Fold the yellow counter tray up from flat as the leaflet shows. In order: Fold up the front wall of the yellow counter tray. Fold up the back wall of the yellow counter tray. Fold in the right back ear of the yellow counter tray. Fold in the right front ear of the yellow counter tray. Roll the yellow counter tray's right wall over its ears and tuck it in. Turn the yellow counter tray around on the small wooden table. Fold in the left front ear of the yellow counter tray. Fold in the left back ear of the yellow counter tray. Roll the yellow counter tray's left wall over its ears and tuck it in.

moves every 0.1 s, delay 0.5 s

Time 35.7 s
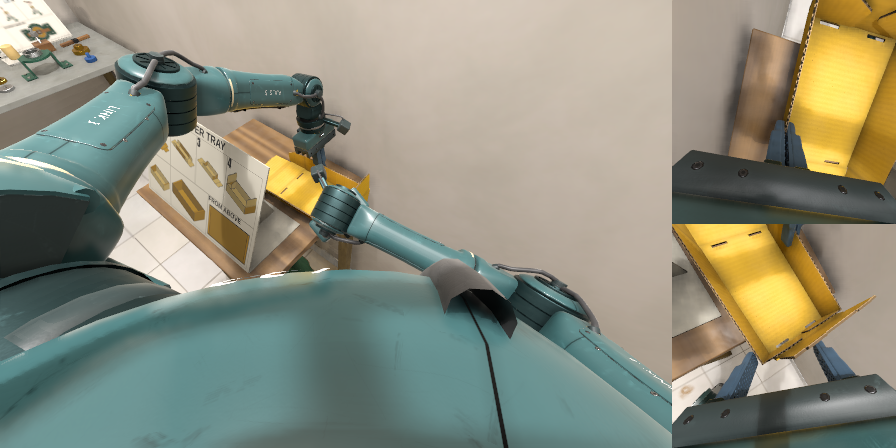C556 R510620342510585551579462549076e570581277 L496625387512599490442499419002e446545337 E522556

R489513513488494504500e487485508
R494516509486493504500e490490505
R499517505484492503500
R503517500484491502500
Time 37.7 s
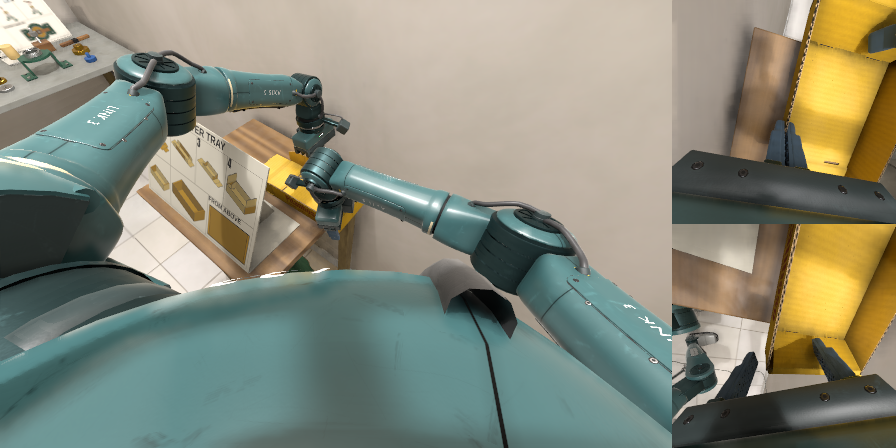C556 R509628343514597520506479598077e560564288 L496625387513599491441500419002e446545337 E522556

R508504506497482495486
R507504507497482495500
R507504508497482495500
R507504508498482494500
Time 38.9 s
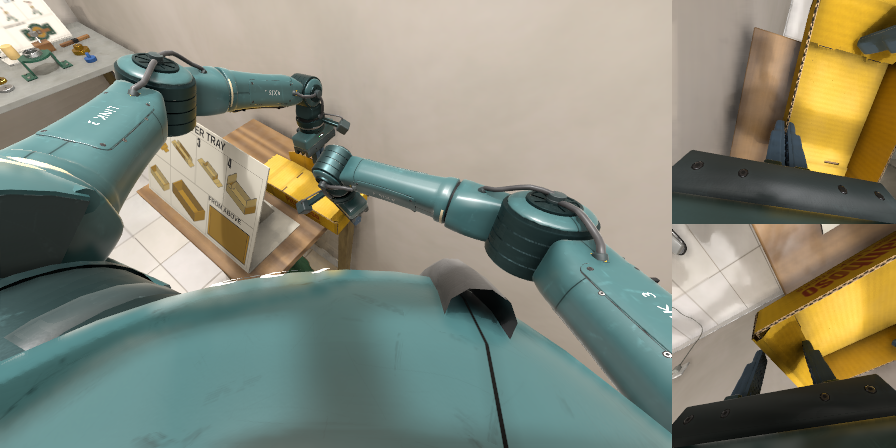C556 R515628350517595525433493574045e562559291 L496625387513599491441500419002e446545337 E522556

R504503499500499499471
R505501498
R504500498 L497515497
hold
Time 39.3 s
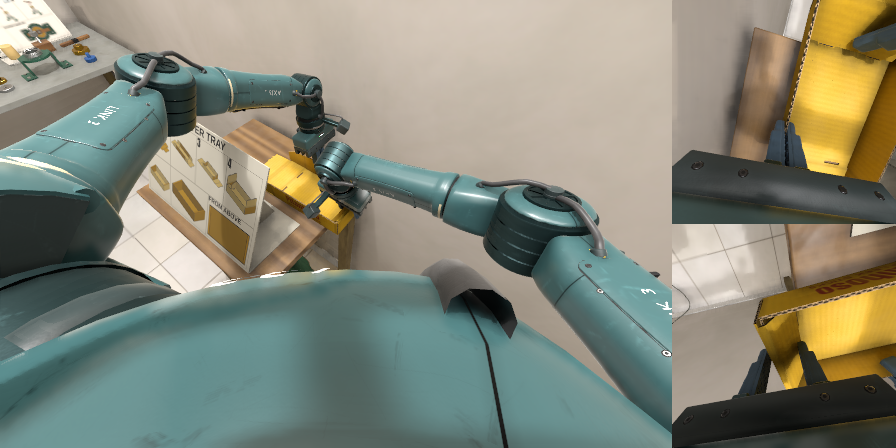C556 R516628352518595525419499559029e561558291 L496625387513599491441500419002e446545337 E522556

R500501501499499499500
hold
hold
hold
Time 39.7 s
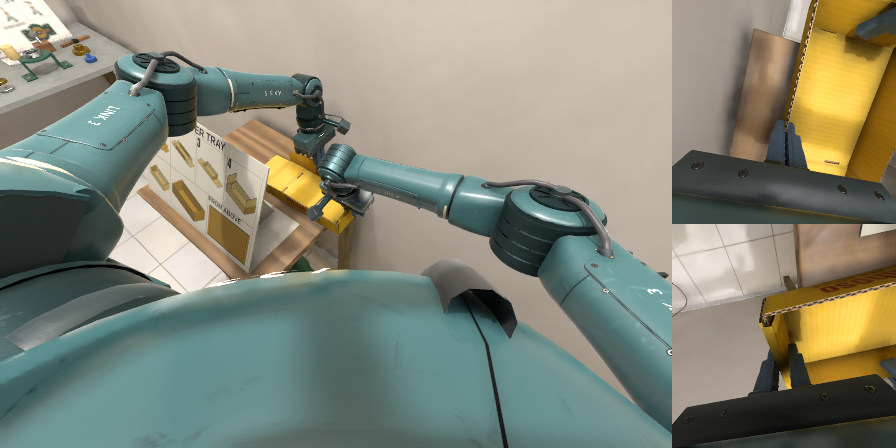C556 R517628352517595526419499559009e563558291 L496625387513599491441500419002e446545337 E522556

hold
R499501501
hold
R498501500
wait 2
R499506500
R499512500500499500506
R499518500
R499522500
R500523500
R500522499499500501514
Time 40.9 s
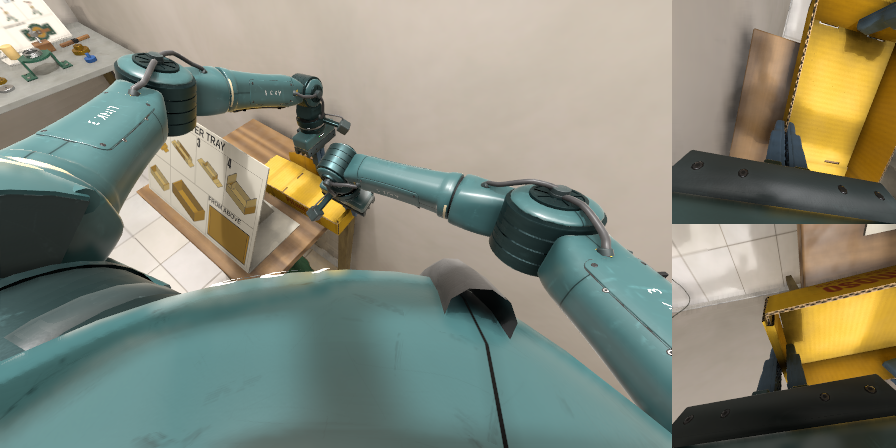C556 R517628351518595525419500559008e562558291 L496625387512599491441500419002e446545337 E522556

R499515499499500501510
R499490503
R500475503
R501463502e512484505
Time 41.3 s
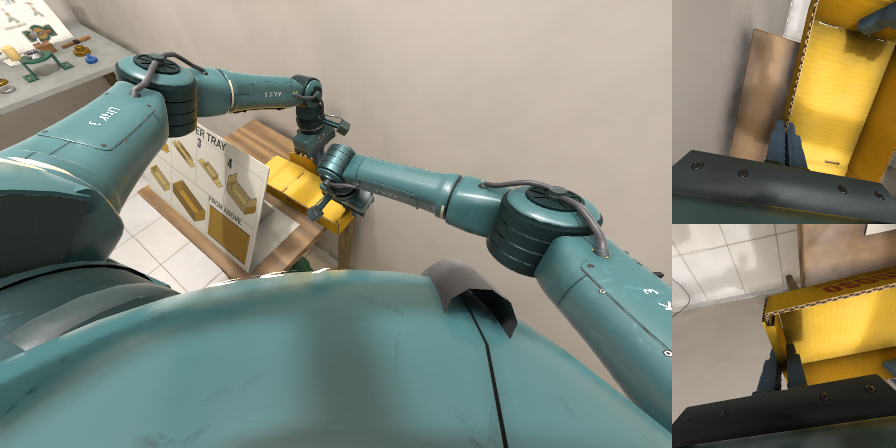C556 R517629352519595526419500559010e561558292 L496626388513599492441501419002e446546337 E522556

R501468501
R500480501499500500480
R500493502
R500501502
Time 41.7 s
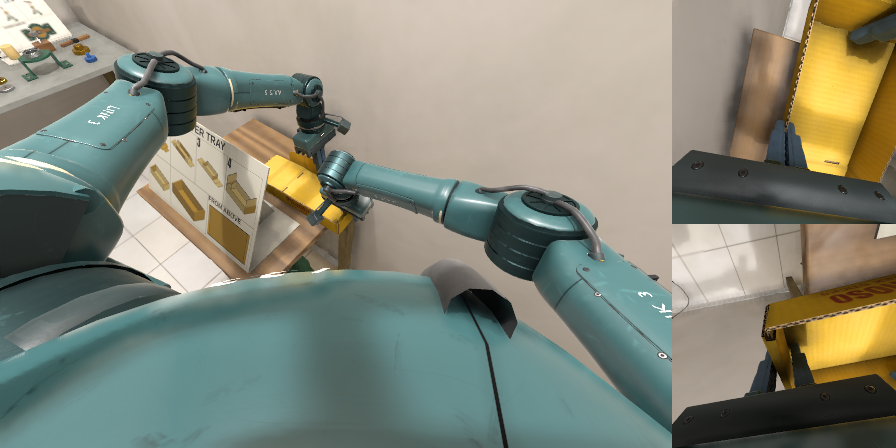C556 R517629351518595525419500559020e563557291 L496625387512599491441500419002e446545337 E522556

R500510501
R500517501
R500518501
R501520501
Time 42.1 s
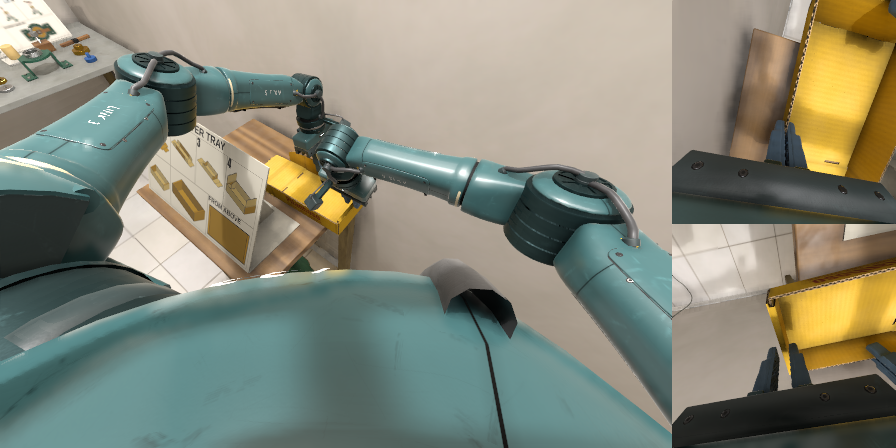C556 R517617351518595525419500558006e565553293 L496625387512599491441500419002e446545337 E522556

R501521501
hold
hold
hold
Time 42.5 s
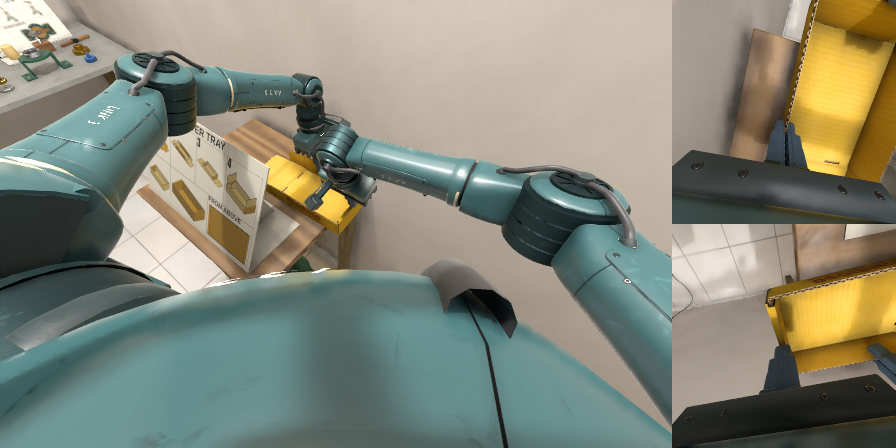C556 R517619352518595526419499558000e565554293 L496625387513599491441500419002e446545337 E522556

hold
hold
hold
hold
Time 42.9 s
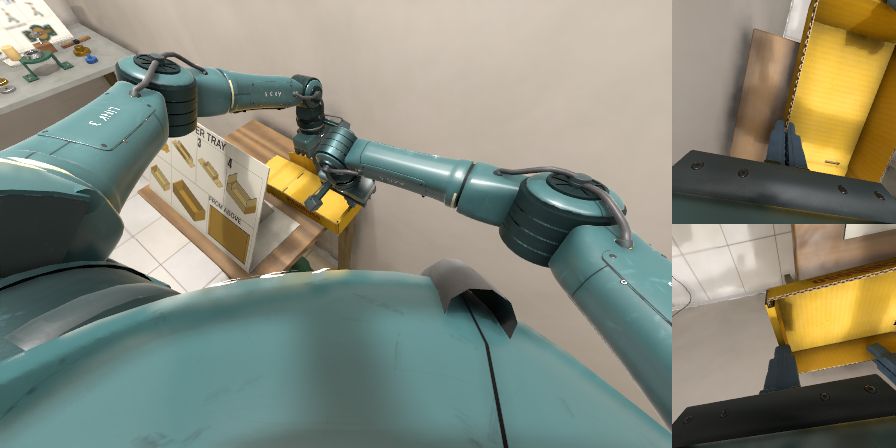C556 R517620352518595526419499558000e564554293 L496625388513599491441501419002e446546337 E522556

R501507501
R502493500 L498514497
R506478496500502504500 L499510498
R513467490502505508500 L500504499
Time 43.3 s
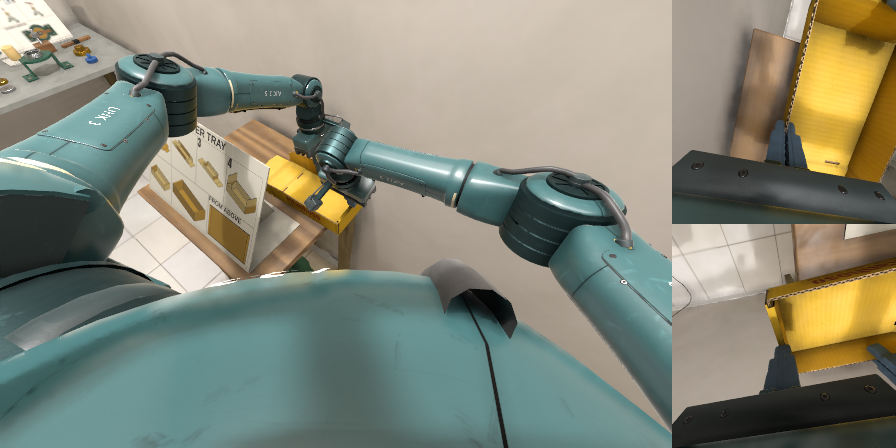C556 R517620352518595526419499558000e564554293 L496625388513599492441501419002e446546337 E522556

R521467482502507511500 L501496499e500493500
R527471475502509512500 L502488498e498488501
R528474473503510513500 L504482497
R527479474503510514500e552505475 L505482494
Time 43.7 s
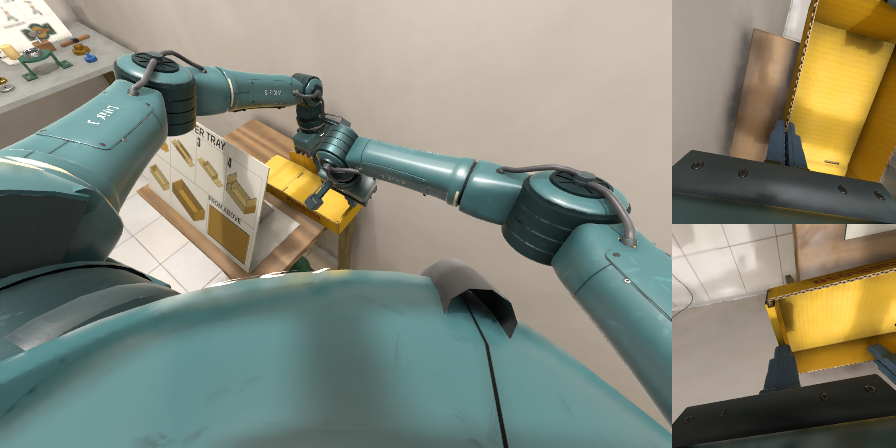C556 R517617351517595525419500559000e568552292 L496625387512599491441500419002e446545336 E522556

R526483475502510515500 L508485492
R527485475502510515500 L511487491
R526488475503510515500 L509492493
R524492477503509514500 L504497497
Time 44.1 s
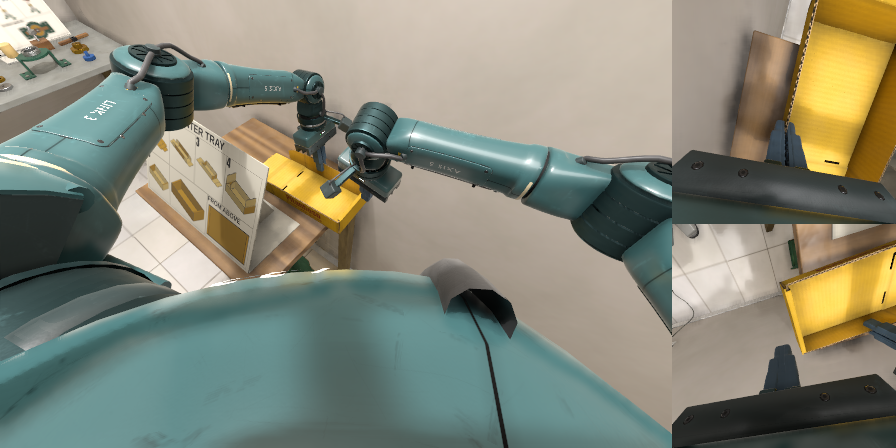C556 R526603341505596527427485567000e591548287 L496622386512599490441499419002e445541336 E522556

R515497485501506509500 L501500499
R505500495
R500501500
hold
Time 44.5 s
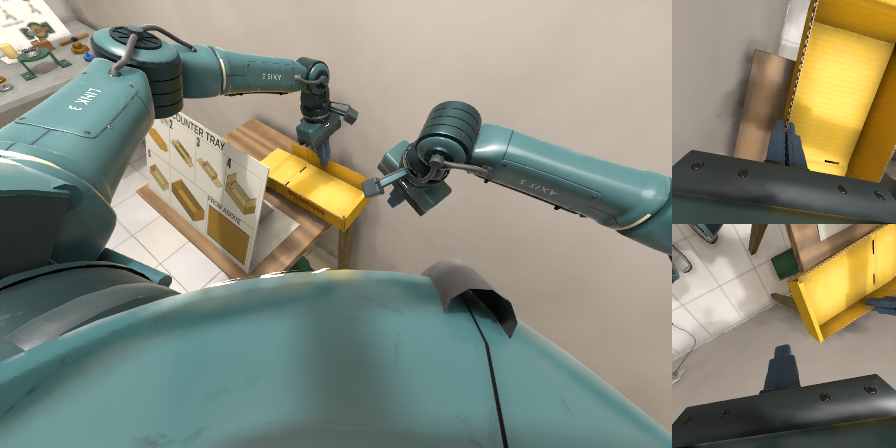C556 R539595330486593533445465576000e610552273 L500615382511599490441499419002e444538337 E522556

hold
hold
R500500500
R501500499 L499501500
